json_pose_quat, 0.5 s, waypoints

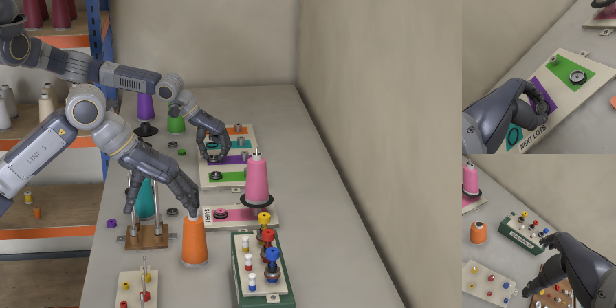R 478 -405 1087, 0 0 -100, 100 -1 0, 96, tips 15 -12 123, 21 106 124, 4 106 125, -13 107 122, -28 104 102. L 609 289 869, 5 -1 -100, -98 18 -5, 24, tips 15 -27 124, 24 -66 125, 6 -66 125, -10 -43 56, -22 -41 51. Base. Camera 530 -1515 1693, 6 91 -41, 100 -8 -1
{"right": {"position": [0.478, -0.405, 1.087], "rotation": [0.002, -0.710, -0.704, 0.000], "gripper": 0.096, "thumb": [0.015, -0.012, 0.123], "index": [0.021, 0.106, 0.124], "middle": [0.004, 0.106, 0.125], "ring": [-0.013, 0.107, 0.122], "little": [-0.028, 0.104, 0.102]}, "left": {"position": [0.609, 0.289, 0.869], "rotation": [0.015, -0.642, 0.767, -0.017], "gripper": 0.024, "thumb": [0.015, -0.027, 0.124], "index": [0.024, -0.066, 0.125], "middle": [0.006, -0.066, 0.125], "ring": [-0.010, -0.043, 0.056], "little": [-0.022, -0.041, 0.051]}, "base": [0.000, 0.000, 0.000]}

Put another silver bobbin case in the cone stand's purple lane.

{"right": {"position": [0.478, -0.406, 1.086], "rotation": [0.001, -0.707, -0.707, 0.001]}, "left": {"position": [0.600, 0.271, 0.896], "gripper": 0.038, "thumb": [0.015, -0.020, 0.124], "index": [0.024, -0.073, 0.125], "middle": [0.006, -0.073, 0.125], "ring": [-0.010, -0.042, 0.059], "little": [-0.022, -0.040, 0.053]}}
